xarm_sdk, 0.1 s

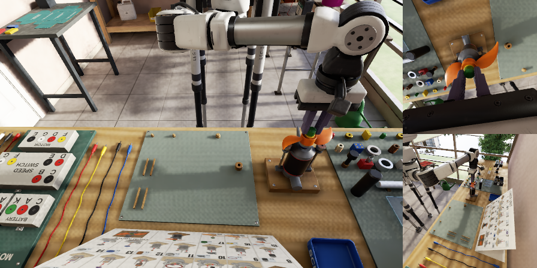R 715 186 213, 0 0 -100, -3 -100 0, 19. Base. Camera 1071 -28 582, -67 -9 -74, -7 100 -6
arm.set_servo_cartesian([715.3, 186.0, 213.4, -179.9, -0.3, -1.7])
arm.set_gripper_position(145)
base.move(0.0, 0.0, 0.0)

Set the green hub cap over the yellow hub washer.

arm.set_servo_cartesian([715.6, 186.4, 213.2, -179.7, 0.0, -1.6])
arm.set_gripper_position(260)
